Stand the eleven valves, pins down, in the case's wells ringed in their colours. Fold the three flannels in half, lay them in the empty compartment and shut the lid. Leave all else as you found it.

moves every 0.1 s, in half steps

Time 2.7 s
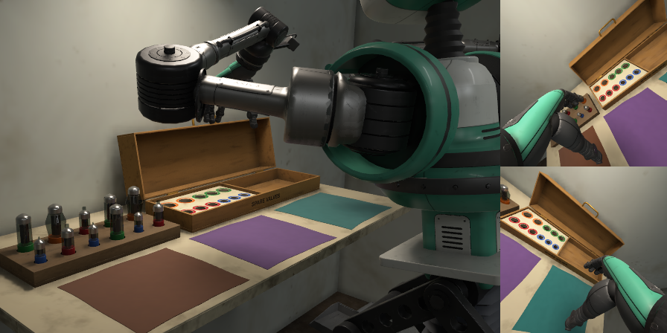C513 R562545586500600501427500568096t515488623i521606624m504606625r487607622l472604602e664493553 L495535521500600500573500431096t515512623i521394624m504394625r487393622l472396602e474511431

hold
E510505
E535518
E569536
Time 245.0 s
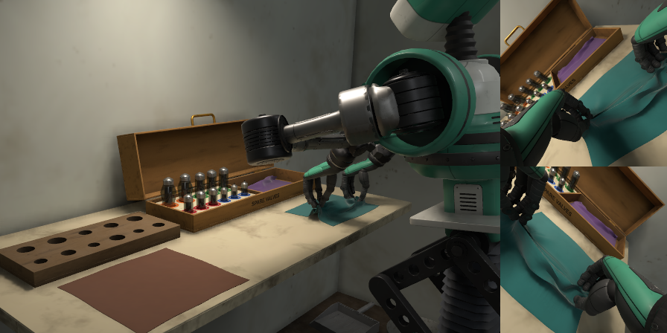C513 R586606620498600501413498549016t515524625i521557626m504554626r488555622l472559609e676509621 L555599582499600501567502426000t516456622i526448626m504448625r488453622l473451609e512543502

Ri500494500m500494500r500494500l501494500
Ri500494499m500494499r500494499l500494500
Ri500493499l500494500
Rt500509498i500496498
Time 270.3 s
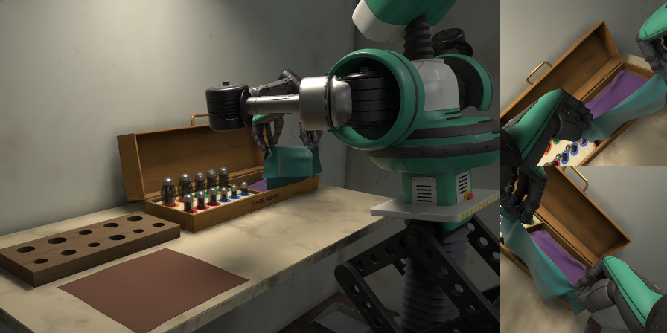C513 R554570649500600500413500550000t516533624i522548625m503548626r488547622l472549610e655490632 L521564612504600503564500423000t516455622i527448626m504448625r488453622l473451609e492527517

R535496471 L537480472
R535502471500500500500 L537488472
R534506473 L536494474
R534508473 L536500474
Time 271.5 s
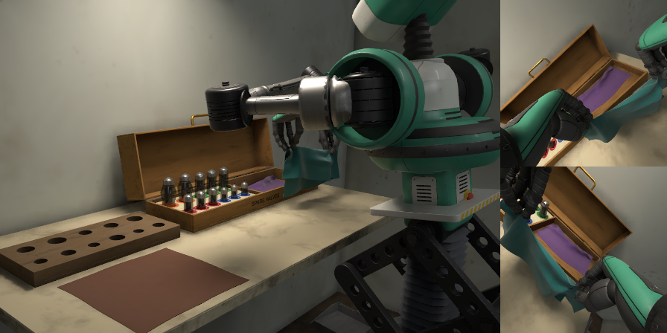C513 R568571638500600500413500550000t516533624i522548625m503548626r488547622l472549610e672503629 L535562601504600503564499423000t516455622i527448626m504448625r488453622l473451609e492527517

hold
B495500500
B483500500
L502498497502500501500 B467500500
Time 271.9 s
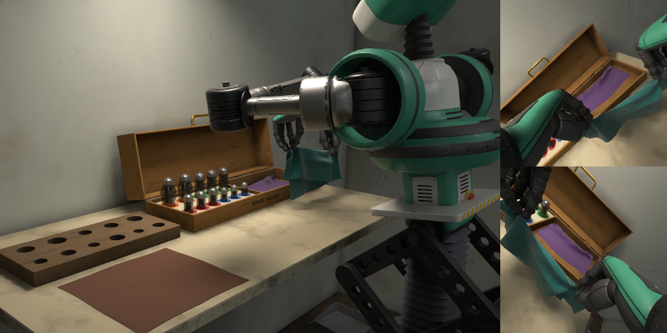C513 R569572637501600499414501550000t516533624i522548625m503548626r488547622l472549610e674503627 L536563601505600502564499423000t516455622i527448626m504448625r488453622l473451609e494527516

B454500500
B445500500
B443500500
B447500500
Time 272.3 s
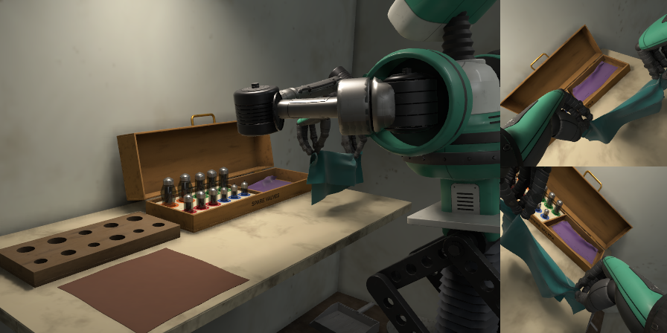C513 R586571621500600500413500550000t516533624i522548625m503548626r488547622l472549610e689503612 L553562585504600504564500423000t516455622i527448626m504448625r488453622l473451609e510527501

B456500499
B469500499
B485500500
hold
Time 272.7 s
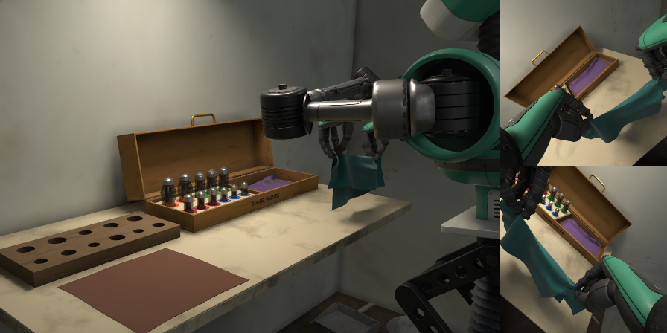C513 R597571611500600500414500550000t516533624i522548625m503548626r488547622l472549610e700503603 L564562575504600504564501423000t516455622i527448626m504448625r488453622l473451609e520527491

hold
hold
hold
hold
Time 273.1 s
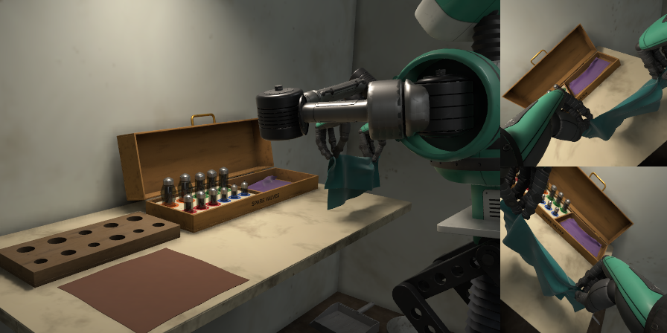C513 R595571613500600499414500550000t516533624i522548625m503548626r488547622l472549610e699503603 L562562576504600503564500423000t516455622i527448626m504448625r488453622l473451609e519527492

hold
hold
hold
hold
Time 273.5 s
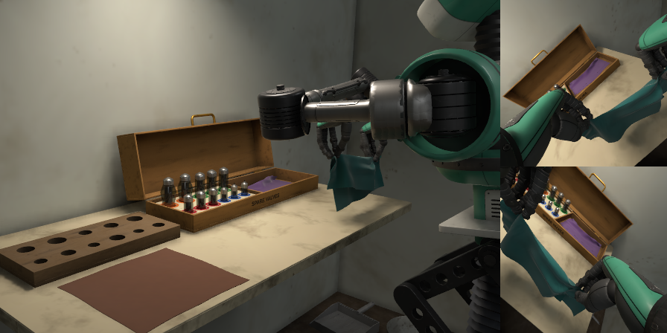C513 R595571612500600500414500550000t516533624i522548625m503548626r488547622l472549610e700503603 L563562576504600503564500423000t516455622i527448626m504448625r488453622l473451609e520527492

hold
hold
hold
hold
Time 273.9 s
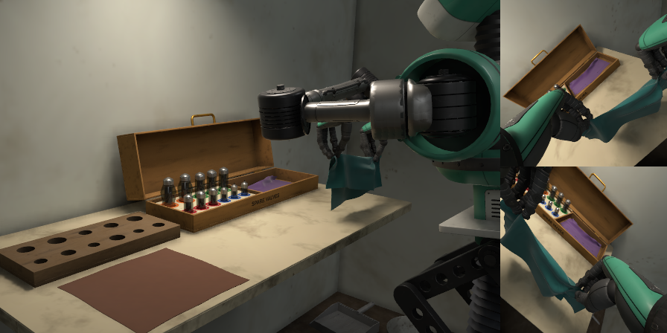C513 R595571612500600500414500550000t516533624i522548625m503548626r488547622l472549610e700503603 L563562576504600503564500423000t516455622i527448626m504448625r488453622l473451609e520527492

hold
hold
hold
hold
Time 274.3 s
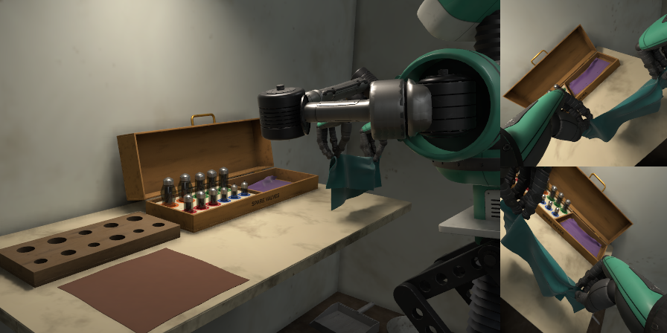C513 R595571612500600500414500550000t516533624i522548625m503548626r488547622l472549610e700503603 L563562576504600503564500423000t516455622i527448626m504448625r488453622l473451609e520527492

hold
hold
hold
hold
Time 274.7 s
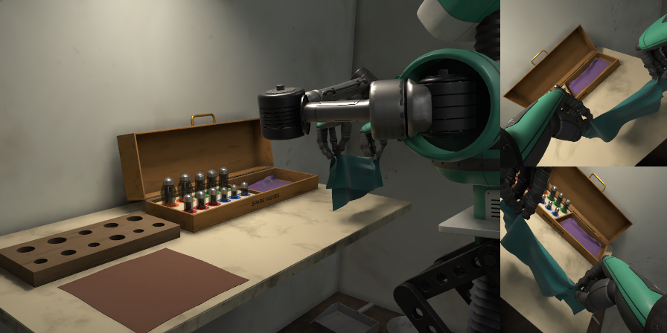C513 R595571612500600500414500550000t516533624i522548625m503548626r488547622l472549610e700503603 L563562576504600503564500423000t516455622i527448626m504448625r488453622l473451609e520527492

hold
hold
hold
hold
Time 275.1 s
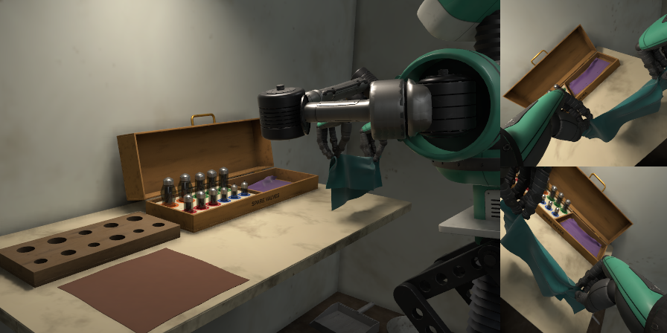C513 R595571612500600500414500550000t516533624i522548625m503548626r488547622l472549610e700503603 L563562576504600503564500423000t516455622i527448626m504448625r488453622l473451609e520527492

hold
hold
hold
hold
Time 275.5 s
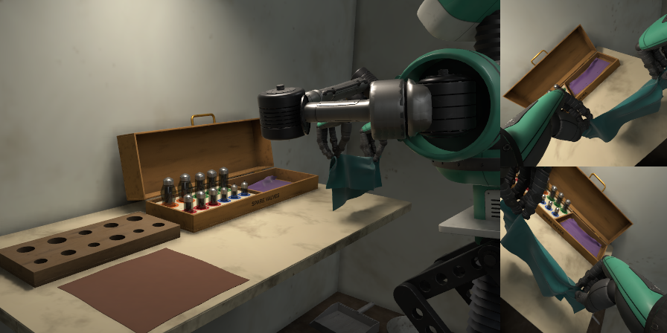C513 R595571612500600500414500550000t516533624i522548625m503548626r488547622l472549610e700503603 L563562576504600503564500423000t516455622i527448626m504448625r488453622l473451609e520527492

hold
hold
hold
hold
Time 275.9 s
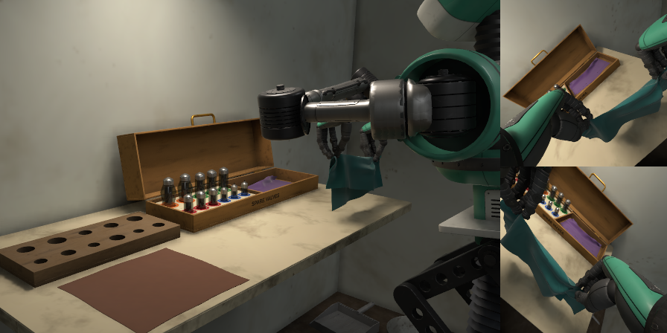C513 R595571612500600500414500550000t516533624i522548625m503548626r488547622l472549610e700503603 L563562576504600503564500423000t516455622i527448626m504448625r488453622l473451609e520527492

R500512503 L499510502
R499524504 L499522504
R500536507 L499534509
R500542507 L496538509
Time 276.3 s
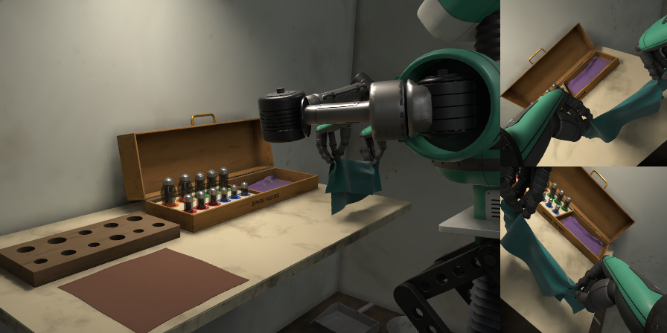C513 R595576613500600500414500550000t516533624i522548625m503548626r488547622l472549610e698503604 L563566577504600503564500423000t516455622i527448626m504448625r488453622l473451609e520529492

R499542509 L492538511
R497538510 L488532514
R495532511 L484528516
R490524510 L480524518
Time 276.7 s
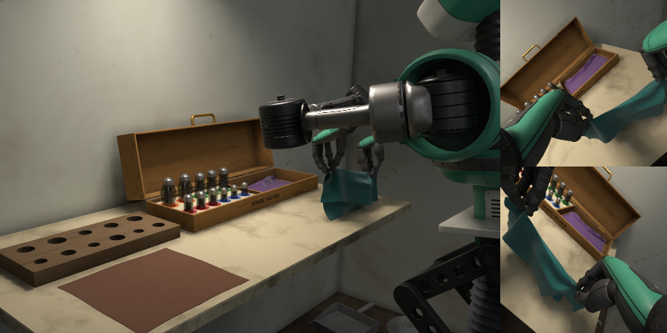C513 R595584615500600500414500550000t516533624i522548625m503548626r488547622l472549610e694502606 L560574580504600503564500423000t516455622i527448626m504448625r488453622l473451609e521533492

R486518512 L477520518
R486518512 L474520519
R485516511 L474520519
R486516512 L477520518e500500503
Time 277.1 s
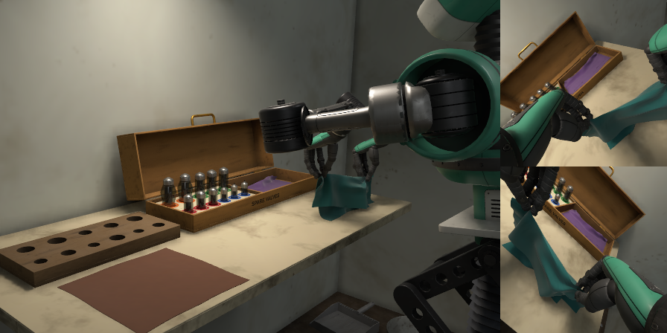C513 R592588618500600500414500550000t516533624i522548625m503548626r488547622l472549610e688500608 L555578584505600503564500423000t516455622i527448626m504448625r488453622l473451609e521535492

R485516514 L477518518
R485516514 L476518520
R484514513 L474520519
R484514513 L476520517
